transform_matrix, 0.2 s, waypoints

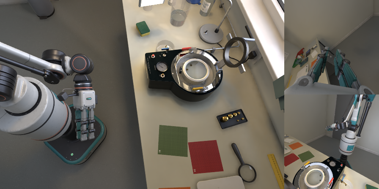R 101 -426 1174, -71 -57 -41, -16 70 -70, 26. Camera 132 -656 1843, 31 22 -93, 60 -80 1
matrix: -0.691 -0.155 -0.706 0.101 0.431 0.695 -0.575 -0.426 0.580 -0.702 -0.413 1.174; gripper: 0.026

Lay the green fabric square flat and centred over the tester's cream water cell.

matrix: -0.762 0.055 -0.645 0.116 0.531 0.623 -0.574 -0.440 0.371 -0.780 -0.504 1.149; gripper: 0.024
